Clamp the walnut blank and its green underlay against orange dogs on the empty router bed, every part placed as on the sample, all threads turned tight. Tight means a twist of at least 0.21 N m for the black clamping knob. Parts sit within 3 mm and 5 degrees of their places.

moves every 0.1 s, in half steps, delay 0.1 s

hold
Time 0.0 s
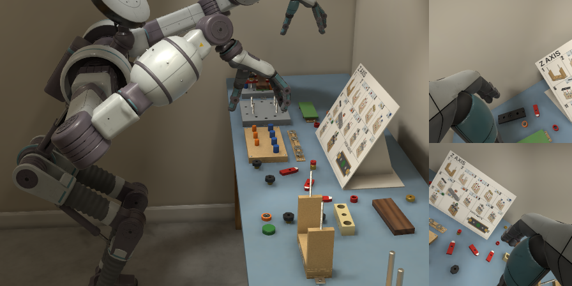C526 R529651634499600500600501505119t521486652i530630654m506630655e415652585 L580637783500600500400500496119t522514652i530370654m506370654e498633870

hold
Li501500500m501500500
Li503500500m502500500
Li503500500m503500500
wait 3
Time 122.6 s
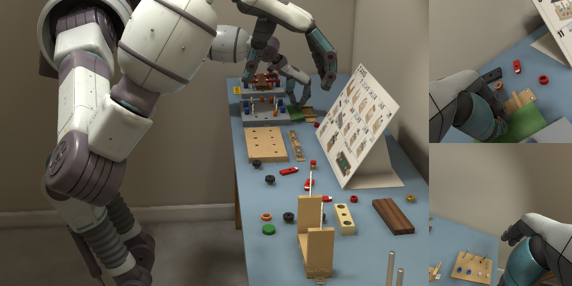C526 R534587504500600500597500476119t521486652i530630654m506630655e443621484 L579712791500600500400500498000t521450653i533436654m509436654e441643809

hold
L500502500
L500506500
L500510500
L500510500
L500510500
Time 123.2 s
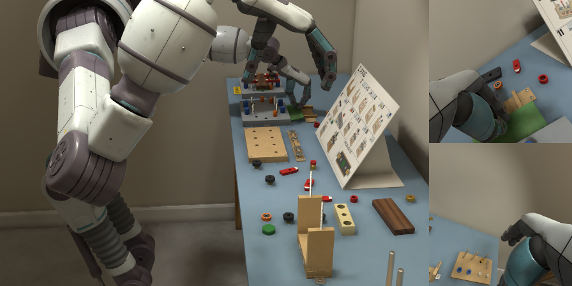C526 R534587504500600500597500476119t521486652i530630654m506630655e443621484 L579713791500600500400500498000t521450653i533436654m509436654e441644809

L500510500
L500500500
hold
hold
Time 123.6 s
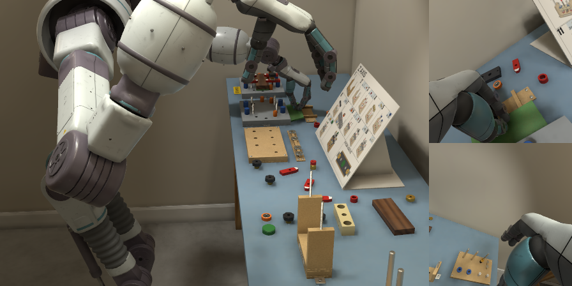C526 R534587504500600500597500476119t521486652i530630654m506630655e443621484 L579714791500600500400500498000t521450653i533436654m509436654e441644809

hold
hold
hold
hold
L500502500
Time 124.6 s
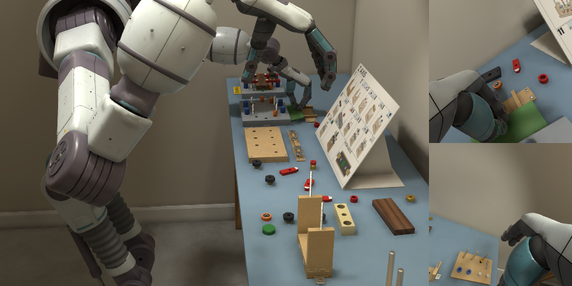C526 R534587504500600500597500476119t521486652i530630654m506630655e443621484 L579714791500600500400500498000t521450653i533438654m509436654e441645808

L514502499
L516504500
L518504500
L520504500
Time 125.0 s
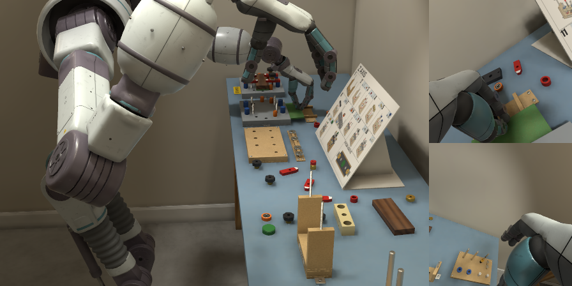C526 R534587504500600500597500476119t521486652i530630654m506630655e443621484 L582714791500600500400500498000t521450653i533437654m509438653e444646807

L524502500t500497499m500499501
L526502501t501494498i500502499m499502499
L526504501t501490497i499504499m499504498
L526506501
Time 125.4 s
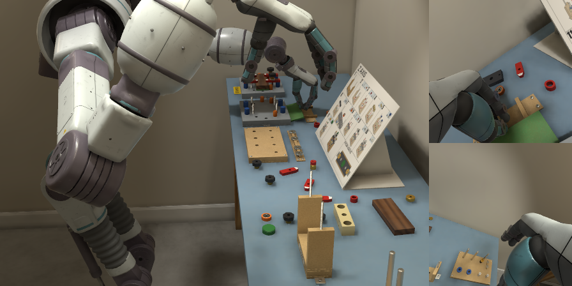C526 R534587504500600500597500476119t521486652i530630654m506630655e443621484 L586713791500600500400500498000t521450653i533437654m509437654e448648805

L522502500
L514498499
hold
Lt501498500i500501500m501500500
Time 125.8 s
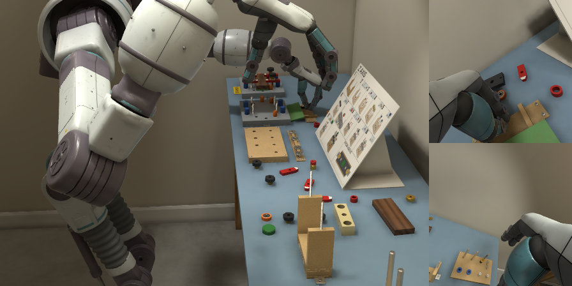C526 R534587504500600500597500476119t521486652i530630654m506630655e443621484 L590714791500600500400500498000t521449653i533437654m508437654e451650803

hold
hold
Lt500499499i500500499
Lm499500500
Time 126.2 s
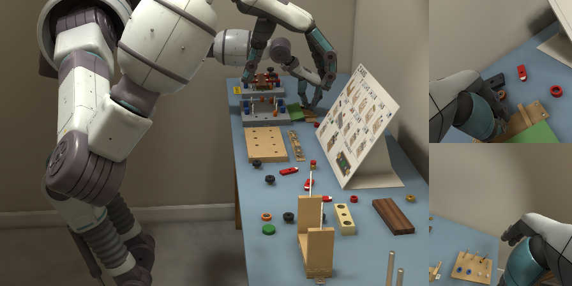C526 R534587504500600500597500476119t521486652i530630654m506630655e443621484 L590714791500600500400500498000t521450653i533437655m510436654e451650803

Lt500498499m499501500
L500498500t500499500i500499500m500499500
L500490500t500512502i502486503m501486502
L500484502500498500500t500528501i504470502m501471502
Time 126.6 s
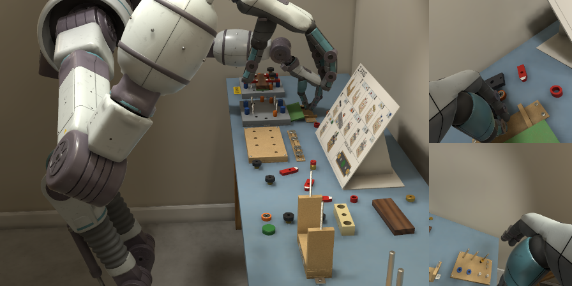C526 R534587504500600500597500476119t521486652i530630654m506630655e443621484 L590714791500600500400500498000t521450653i534435654m509435654e451649804

L502486502t500534500i500462500m500468500
L502492502500498502500t500527499i499475499m499480499
L502496504500498502500i497488498m499486498
L501498506500496502500m500492499
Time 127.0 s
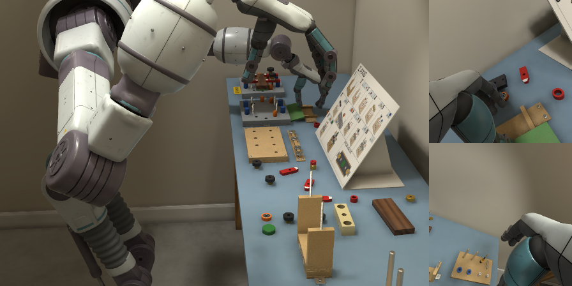C526 R534587504500600500597500476119t521486652i530630654m506630655e443621484 L590711792499600500400499496065t521485654i535397656m509402655e451649804

L501500506500496502500
L501500506500496502500
L501500506500496502500
L501502506500496502500
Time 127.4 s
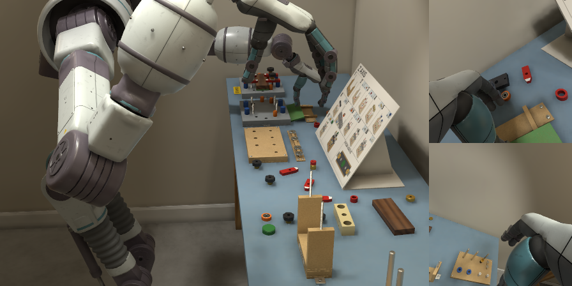C526 R534587504500600500597500476119t521486652i530630654m506630655e443621484 L591711793498600500400498493073t521489653i533396654m509396654e452649804

L501502506500496502500t500499500
L501504508500496502500
L501504508500494502500
L501504508500494502500
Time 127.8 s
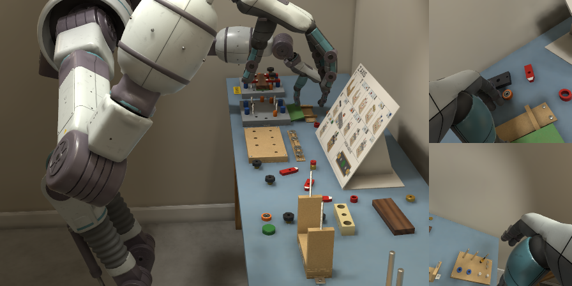C526 R534587504500600500597500476119t521486652i530630654m506630655e443621484 L591711795497600499401497490072t521488653i533396654m509396654e453649803

L503504506500496502500
L503504506500496502500
L501506506500496502500
L501506506500496502500
